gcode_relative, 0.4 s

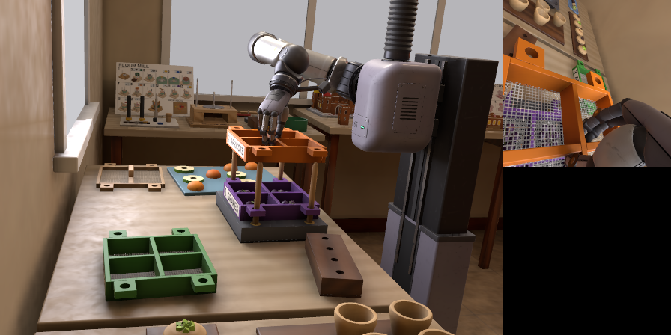R 368 87 187, 0 0 -100, 68 74 0, 18, tips 12 23 104, 19 53 105, 6 53 105, -9 36 47. Base. Camera 686 1181 420, -23 -94 -25, -97 22 7

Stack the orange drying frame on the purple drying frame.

G91 G1 X-0.2 Y0.6 Z-17.2 A0.0 B0.0 C0.0 S3.3
